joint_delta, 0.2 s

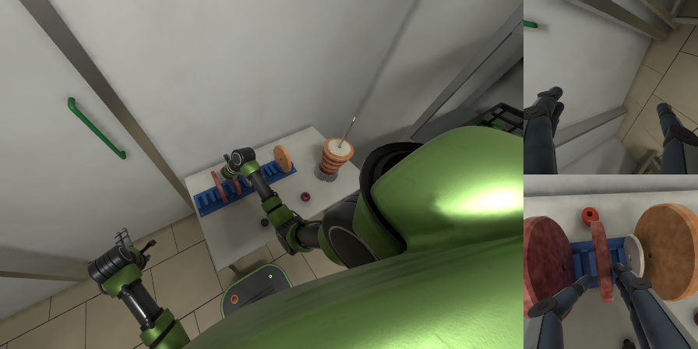R joints -5 11 99 28 -88 94, 600 -152 171, 34 -17 -93, -5 -98 16, 29, tips 0 -34 146, 12 12 156, -12 14 156. L joints 16 -13 124 0 -100 0, 478 336 182, 74 22 -64, -61 -18 -77, 126, tips 0 75 145, 12 -74 147, -12 -74 147. Torso joints 648. Base. Head -29 56. Camera 96 -33 922, 49 -27 -83, -48 -88 0

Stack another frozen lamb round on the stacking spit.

R502507430507558467499t500500500i500500500m500500501 B500500500
